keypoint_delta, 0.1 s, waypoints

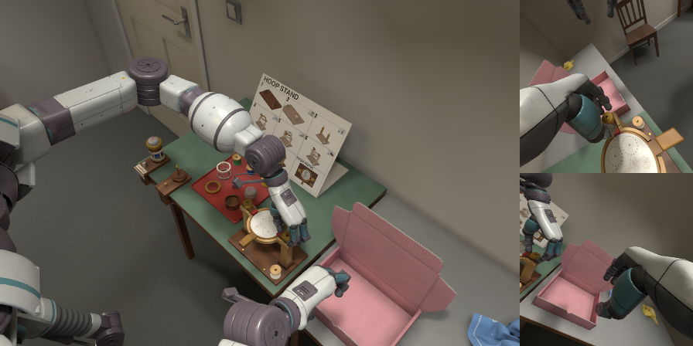R 111 841 369, 31 94 15, 70 -33 64, 56, tips 21 20 153, 30 96 155, 6 96 154. L 51 979 630, -1 100 -1, -66 0 75, 33, tips 22 -31 153, 34 -84 154, 9 -85 155. Base. Camera 1164, -2 75 66, 100 3 0

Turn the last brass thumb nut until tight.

R500499501503498502497501496t500500500i500500500m500499500 L498502498492500472516500528t500500500i500501500m500500500 B500500500
